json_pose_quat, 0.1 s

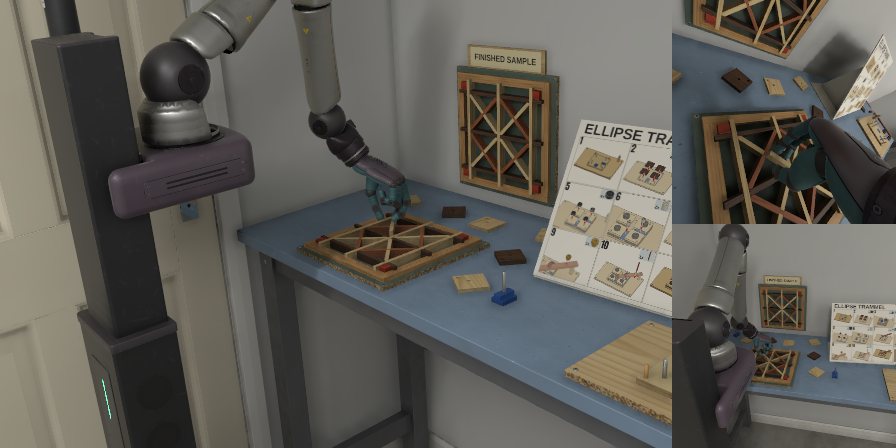R 489 -2 942, -2 0 -100, 71 -71 -2, 15, tips 15 32 124, 23 62 126, 7 62 125, -10 41 65, -21 40 59. Base. Camera -475 -1225 1508, 53 78 -35, 81 -59 -8
{"arm": {"position": [0.489, -0.002, 0.942], "rotation": [0.007, -0.923, -0.384, 0.011], "gripper": 0.015, "thumb": [0.015, 0.032, 0.124], "index": [0.023, 0.062, 0.126], "middle": [0.007, 0.062, 0.125], "ring": [-0.010, 0.041, 0.065], "little": [-0.021, 0.040, 0.059]}, "base": [0.000, 0.000, 0.000]}

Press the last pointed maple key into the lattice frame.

{"arm": {"position": [0.487, 0.004, 0.935], "rotation": [0.033, -0.924, -0.380, 0.015], "index": [0.023, 0.061, 0.126], "little": [-0.021, 0.039, 0.060]}}
